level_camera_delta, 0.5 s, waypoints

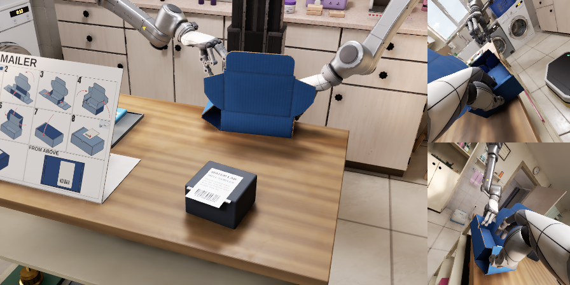R 21 489 1244, 35 89 -29, 67 -45 -59, 48, tips 13 20 134, 25 85 135, 7 83 135, -11 44 71. L 251 574 1120, -10 99 -2, 97 9 -24, 3, tips 19 -53 133, 25 -73 135, 7 -72 134, -11 -46 60. Base. Camera 1410, 1 51 86, 100 -1 0

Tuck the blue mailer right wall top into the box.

R464502486489474478503t500498500i500500500m500502500r500500500 L502514501502499498497t504470482i498514496m499514495r500499500 B500500500
